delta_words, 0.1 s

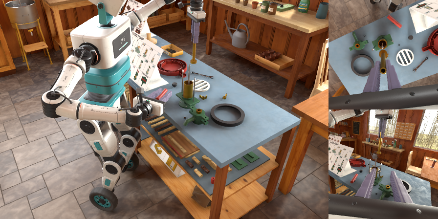R -5 700 1087, 46 14 88, 89 0 -46, 40. L 161 618 1489, 1 100 0, -32 0 95, 16. Base. Camera 1037, -1 59 81, 100 1 0

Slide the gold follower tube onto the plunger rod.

R right 0 tipaway 0 L left 20 down 6 near 6 cw 1 close 15 B500500500
